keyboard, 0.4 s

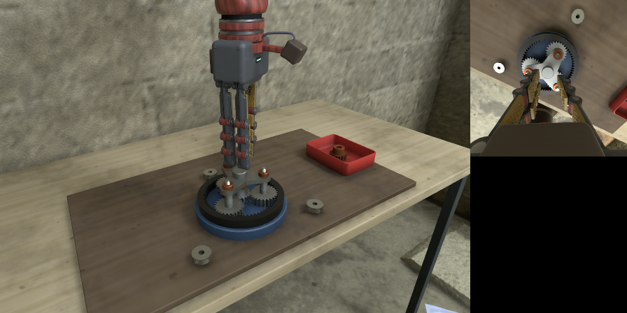R 6 230 463, -1 100 0, 46 0 89, 33. Base. Camera 367, -2 46 89, 100 3 0

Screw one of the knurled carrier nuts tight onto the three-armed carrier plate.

> d74 f5 s4 q9 z9
